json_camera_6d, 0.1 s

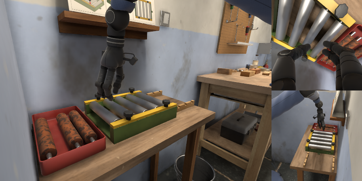R -96 6 559, -14 90 42, -39 34 -86, 38, tips 0 -31 177, 15 29 178, -15 29 178. Base. Camera 298, 2 -96 -27
{"arm": {"position": [-0.096, 0.006, 0.559], "rotation": [0.912, 0.284, -0.297, -0.385, 0.340, -0.858], "gripper": 0.038, "thumb": [0.000, -0.031, 0.177], "index": [0.015, 0.029, 0.178], "middle": [-0.015, 0.029, 0.178]}, "base": [0.000, 0.000, 0.000]}

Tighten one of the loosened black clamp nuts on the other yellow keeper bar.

{"arm": {"position": [-0.122, -0.004, 0.589], "rotation": [0.981, 0.178, 0.081, -0.015, 0.484, -0.875], "gripper": 0.038, "thumb": [0.000, -0.031, 0.176], "index": [0.015, 0.029, 0.177], "middle": [-0.015, 0.030, 0.178]}, "base": [0.000, 0.000, -0.001]}
